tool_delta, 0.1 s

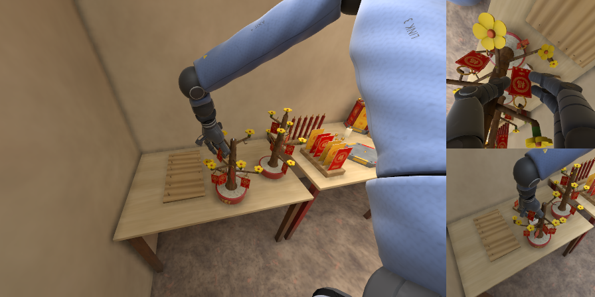R -17 446 560, 20 95 22, -66 -4 75, 37, tips 0 -31 176, 15 25 177, -15 31 178. Base. Head -12 37. Camera 726, 0 60 80, 100 0 0

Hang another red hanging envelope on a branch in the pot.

R500500499500500500498t500501500i500500500m500499500 B500500500 E501500
